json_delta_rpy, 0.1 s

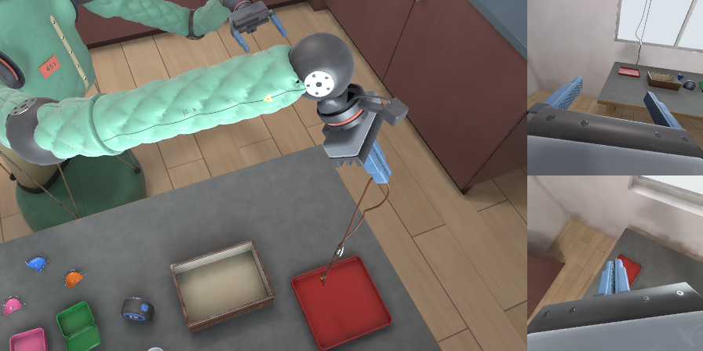R 1070 -374 565, 63 -9 -77, -14 -99 0, 3. L 720 208 236, 73 -68 -7, -69 -72 -12, 110. Camera 977 -817 1164, -11 53 -84, 95 30 7

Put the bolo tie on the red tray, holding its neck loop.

{"right": {"position": {"x": 0.0, "y": -0.1, "z": 0.0}, "grip": 0.05}}
